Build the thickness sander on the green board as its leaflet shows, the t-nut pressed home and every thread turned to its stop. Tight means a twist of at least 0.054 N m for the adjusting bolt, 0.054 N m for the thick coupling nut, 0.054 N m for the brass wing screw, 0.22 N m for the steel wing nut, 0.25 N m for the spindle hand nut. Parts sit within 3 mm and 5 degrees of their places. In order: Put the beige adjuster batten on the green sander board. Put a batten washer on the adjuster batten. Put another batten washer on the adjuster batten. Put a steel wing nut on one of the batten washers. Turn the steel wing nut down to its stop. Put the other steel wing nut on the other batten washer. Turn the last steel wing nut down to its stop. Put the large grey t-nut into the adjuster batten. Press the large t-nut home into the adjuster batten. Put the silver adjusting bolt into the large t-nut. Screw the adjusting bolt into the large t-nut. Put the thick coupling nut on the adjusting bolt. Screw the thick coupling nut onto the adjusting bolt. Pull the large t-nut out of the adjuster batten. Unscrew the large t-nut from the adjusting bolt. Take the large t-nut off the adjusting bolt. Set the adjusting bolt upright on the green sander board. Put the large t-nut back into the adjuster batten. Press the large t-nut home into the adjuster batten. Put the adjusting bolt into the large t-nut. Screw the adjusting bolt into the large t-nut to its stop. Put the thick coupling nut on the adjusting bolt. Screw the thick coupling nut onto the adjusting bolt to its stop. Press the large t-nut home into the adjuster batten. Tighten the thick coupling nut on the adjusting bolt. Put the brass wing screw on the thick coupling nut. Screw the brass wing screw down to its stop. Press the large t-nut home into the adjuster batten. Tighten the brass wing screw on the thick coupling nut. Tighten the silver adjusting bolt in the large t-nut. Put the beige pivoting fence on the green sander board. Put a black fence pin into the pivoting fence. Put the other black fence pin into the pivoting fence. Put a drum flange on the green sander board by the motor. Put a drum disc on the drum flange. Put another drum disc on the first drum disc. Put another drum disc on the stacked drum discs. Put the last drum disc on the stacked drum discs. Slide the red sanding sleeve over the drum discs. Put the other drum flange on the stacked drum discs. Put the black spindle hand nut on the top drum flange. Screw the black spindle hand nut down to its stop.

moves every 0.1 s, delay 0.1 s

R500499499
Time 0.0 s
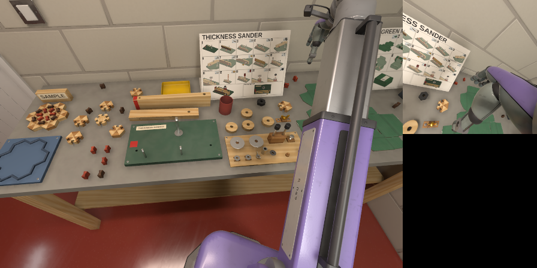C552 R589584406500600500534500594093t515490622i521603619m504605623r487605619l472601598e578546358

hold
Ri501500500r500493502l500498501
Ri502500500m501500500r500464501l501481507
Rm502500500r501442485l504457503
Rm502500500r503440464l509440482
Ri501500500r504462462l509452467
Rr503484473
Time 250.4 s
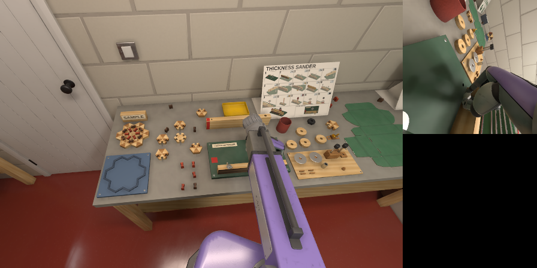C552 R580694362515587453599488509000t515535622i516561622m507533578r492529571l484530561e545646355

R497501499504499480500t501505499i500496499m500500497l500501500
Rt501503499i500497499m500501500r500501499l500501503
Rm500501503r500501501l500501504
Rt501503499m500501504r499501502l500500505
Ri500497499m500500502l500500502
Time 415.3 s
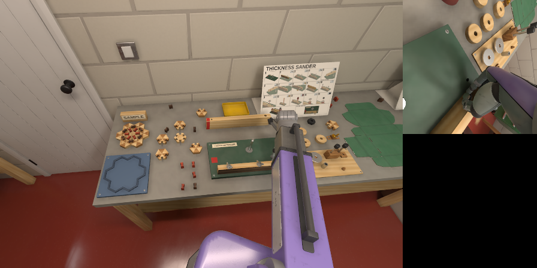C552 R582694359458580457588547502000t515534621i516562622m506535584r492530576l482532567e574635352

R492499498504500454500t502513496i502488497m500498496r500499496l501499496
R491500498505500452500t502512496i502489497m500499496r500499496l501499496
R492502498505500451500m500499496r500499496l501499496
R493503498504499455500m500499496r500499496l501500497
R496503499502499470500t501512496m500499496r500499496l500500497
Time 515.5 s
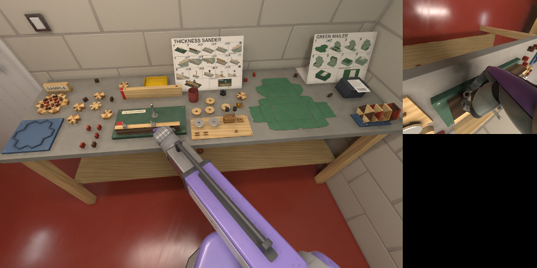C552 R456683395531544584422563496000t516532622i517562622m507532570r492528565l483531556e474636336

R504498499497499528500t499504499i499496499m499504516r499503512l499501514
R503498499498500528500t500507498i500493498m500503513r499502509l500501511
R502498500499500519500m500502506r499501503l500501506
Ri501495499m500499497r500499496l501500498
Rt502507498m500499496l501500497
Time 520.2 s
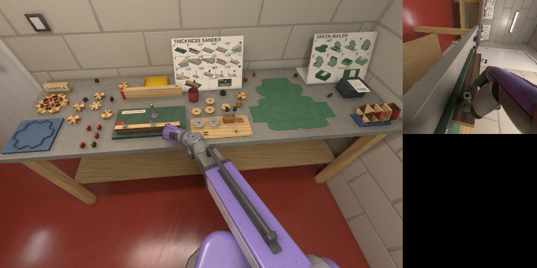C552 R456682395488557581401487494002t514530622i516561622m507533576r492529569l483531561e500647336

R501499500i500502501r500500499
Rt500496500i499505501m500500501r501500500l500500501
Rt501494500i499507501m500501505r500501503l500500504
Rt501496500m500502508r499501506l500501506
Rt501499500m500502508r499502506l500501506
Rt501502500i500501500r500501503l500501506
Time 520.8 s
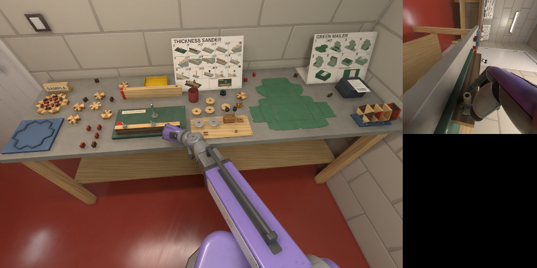C552 R456682395488557581401487494011t514524622i515568623m507534581r492530573l483531564e500647336

R502498500496498500500m500501503r500501503
R503497500493496500500t500501500
R503497501494497500500l500501502
R502498500497499500500
hold
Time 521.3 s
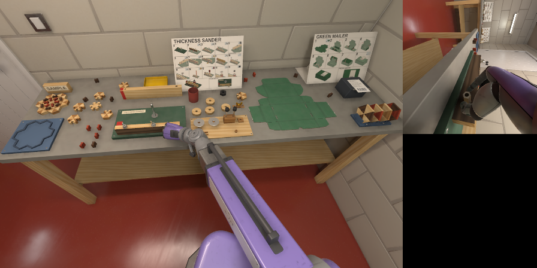C552 R456682395485563576401486491011t515526622i515569623m507536586r492531578l482532570e501645339

hold
hold
R499500499501500486500
R498500499502500471500
R497499499503500463500
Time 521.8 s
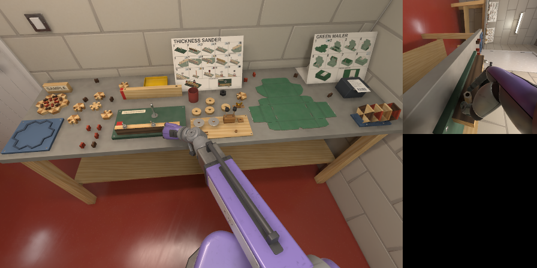C552 R456683395492564576400498491011t515526622i515569623m507536586r492531578l482532570e500644339

R497499499504500460500
R497499500505501457500
R496500500505501453500
R496500499505501451500
R497500499505501455500
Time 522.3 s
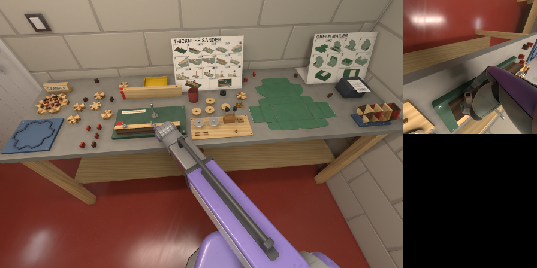C552 R456683395535549580425565493011t515526622i515569623m507536586r492531578l482532570e476634339

R498500499504501462500
R499500499502501477500
Ri499501500
Ri499502500
hold
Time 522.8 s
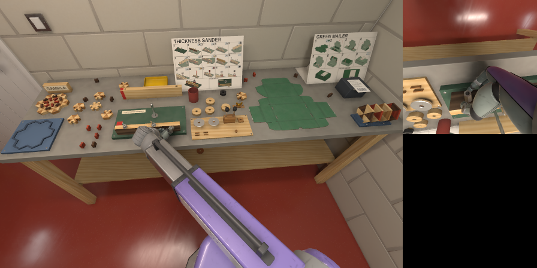C552 R456682395552526581460591497011t515526622i515568623m507536586r492531578l482532570e455638338

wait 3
R500500500
Ri500503500
hold
R501500500
hold
Ri499504501
Rt500504500i500503501
R500500500t500506500i500499500
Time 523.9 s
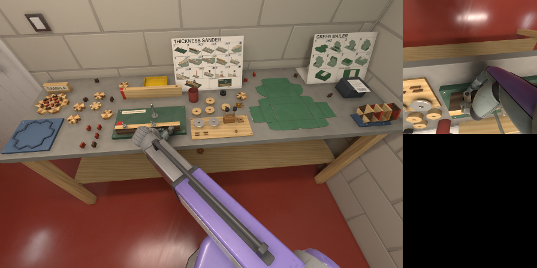C552 R456683395552526581460591497010t515526622i515567623m507536586r492531578l482532570e455639339

Ri500497500
Rt500505500i500497500
hold
Ri501497500
R501498500500500507500t500504498m500500499r500500499l500500499
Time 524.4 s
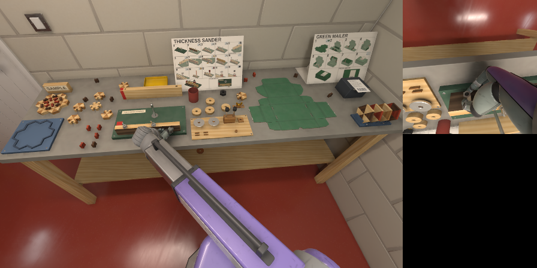C552 R456683395552526581460591497002t515533622i515564622m507536586r492531578l482532570e455639339

R502497500498500519500t501506497i501496499m500499496r500499496l501499497
R503497499497500530500t500508498i500494499m500498496l501499496
R504497499497500534500m500498496r500499496
R504497500497500534500t501507499m500498496r500499496l501499496
R505497500497499534500t503507498m500499496r500499496
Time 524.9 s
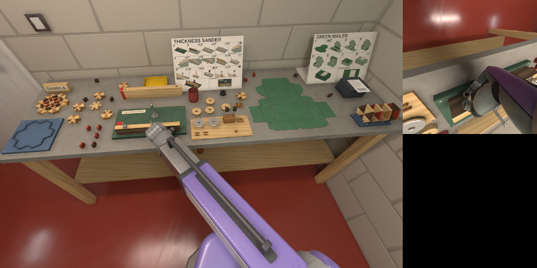C552 R456683395538546580427569494000t514533622i516561622m507534582r492530574l482531566e468635339

R505498500497499533500t503506498i500498499m500499496r500499496l501500497
R505498500498500529500t502505499i500499500m500500498r500500497l501501499
R503499500498500521500t502504499i500499500m500501501r500500499l500501501
R502499500t502506498i500496499m500501501
Ri501494499m500500499r500500498l500500501
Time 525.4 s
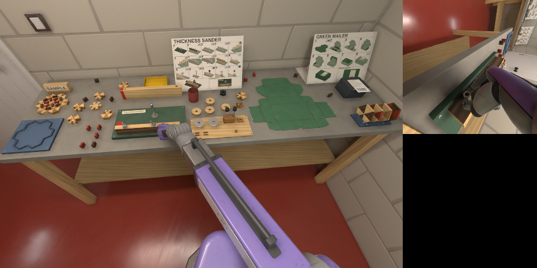C552 R456682395512561578405529492000t514534622i516563622m507534579r492530571l483531563e487636338

Rt502507498r500500497l501500500
Rm500499498l501500499
Rm500500498r500500497
Rt502506498i500496499m500500499
Rt502505499i500498500m500500501r500500499l501500501
Rt502504499m500500503r499500501l500500503
Rt501503500i500499500l500500502
R501500500500500501500t500501500i500499500m500500499r500500499l500500501
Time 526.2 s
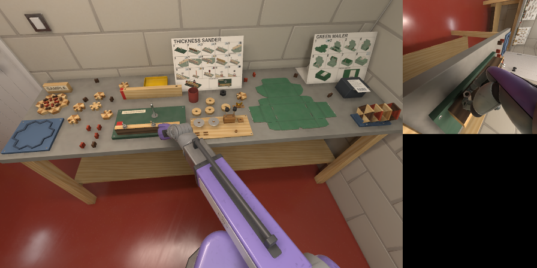C552 R456682395512562578404528492000t515534622i516562622m507533578r492530570l483531563e488636339

Rt500500499i500499500l500500499
Rt500500499i500501500
R500499500501500497500t500499499m500500499
R499500499502500484500t500499500i500502500
R497500499502500473500t500497500i499503500
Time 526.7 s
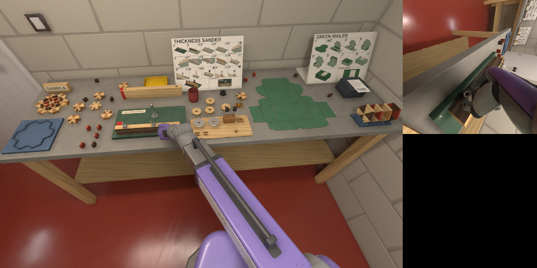C552 R456683395513561578405531492001t514532622i516564622m507533577r492530569l482531562e488636339

R498499499502501478500t500494500i499506500m500501503r500500502l501500502
R500498499501501490500t501495500r500501503l501500504
Rm500502505r499502504l500501506
Rr499501503l500501506
Rm500501503r499501503l500501505
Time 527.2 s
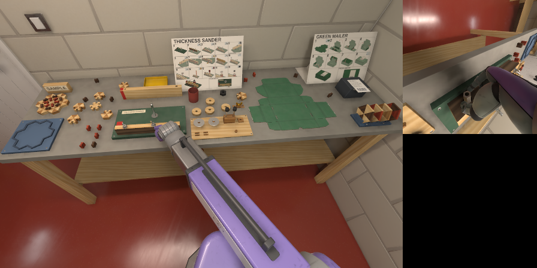C552 R456682395528554579416553493010t515526622i515569622m507535581r492531574l482531566e478634338

Rm499501503r500500502l500501502
Rr500500502l500501502
Rm500501502
Rm500500502r500500501
Rt500503500i500501500m500500503
Rt500505500i500497500
Ri501494500m500500501
Rt500504500i501492500
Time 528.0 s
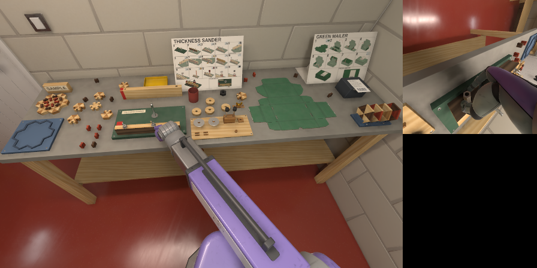C552 R456682395528554579416553493008t515529622i515568623m506536587r491532578l482532570e478634338

Rt500504500i500499500
Ri500499500
R502499500499500509500t500501500
R503499500498499524500t500505498i501494499m500499497r500499497l501500499
R505498500497499536500m500498496r500499496l502499496
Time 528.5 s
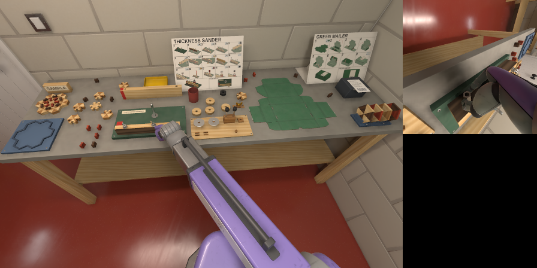C552 R456682395523557579412546493002t515532622i516564622m506536587r491532578l482532570e479634339

R506498500497500539500t501507498i501494499m500498496r500499496
R506499500497500538500m500498496r500499496l501499496
R505500500497500538500m500498496r500499496l501500497
R505501500497500538500m500499496r500499496l501500497
R505501501497500540500i500496499m500499497r500499496l501500497
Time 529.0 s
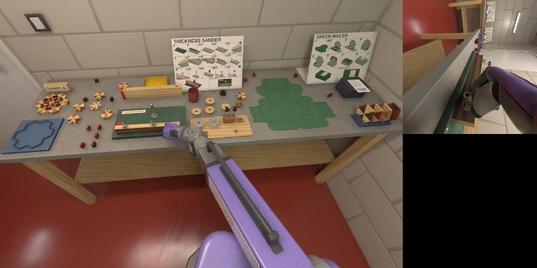C552 R457682395483564575402483492000t514533622i516561622m506533580r492530572l483531564e500644339

R505502501497499541500t502505499i500497500m500500497r500500496l501500499
R505502501497500539500t502504499m500501499r500500498
R504502501498500533500i500498499m500501500l500500502
R503501500499500521500t502504499i500496499m500501501r499500500
R502500500500500509500t502505499i501495499r500500499
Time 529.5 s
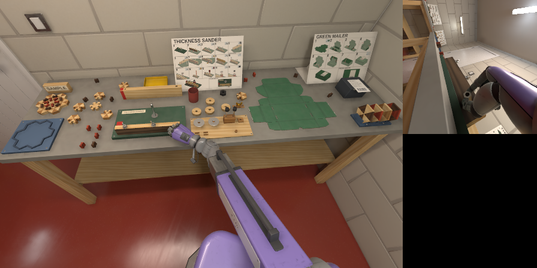C552 R457683395448545572430429494000t515533622i516562622m506534578r492529570l483531562e511665341

Ri501494499m500500499r500500498l501500500
hold
Rm500499498r500500497
hold
Ri501496499
Rt501504499i500496499r500500499
Rt501503499i500497499m500500501l500501502
Rt500502500i500498500r499500500l500500501
Rt500501500i501500500m500501500r500500499l500500499
Rt500499500m500500499r500500499l500500499
Ri500501500
R499499500501500492500t500499500
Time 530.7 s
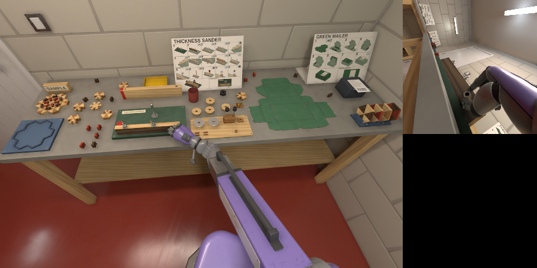C552 R457683395446543572433426494000t515533622i517563622m506533576r492529569l482531561e512669341

R497497499502500473500t500498500i499501500
R496496498503500459500t500495500i499504501
R498495498504500457500t500494500i499505501m500501505r500501503l501500504
R498496498504500459500m500500506l500500505
R497497499504500461500m500501506r499501503l500501503
